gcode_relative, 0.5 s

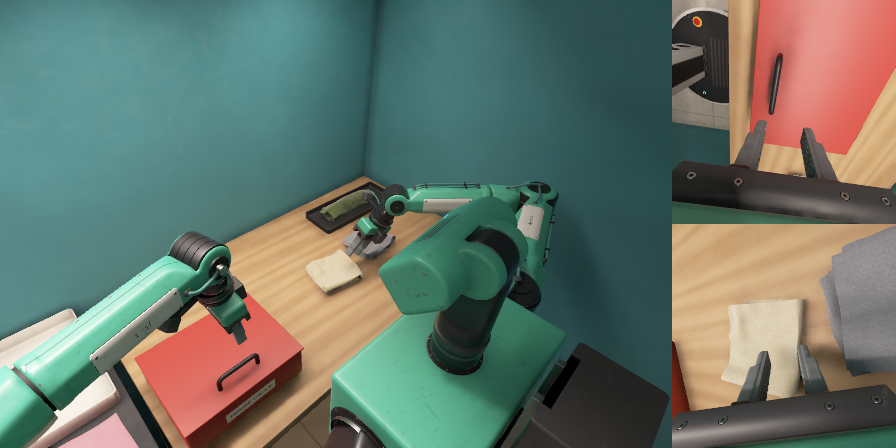R 525 -301 59, 30 41 -86, 0 -90 -43, 32. L 404 171 213, 2 -15 -99, 100 1 1, 40. Base. Camera -63 374 841, 56 -56 -61, -69 -72 3

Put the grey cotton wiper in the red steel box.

T1 G91 G1 X11.0 Y-52.0 Z42.2 A-10.6 B-0.5 C-0.3 S42.6
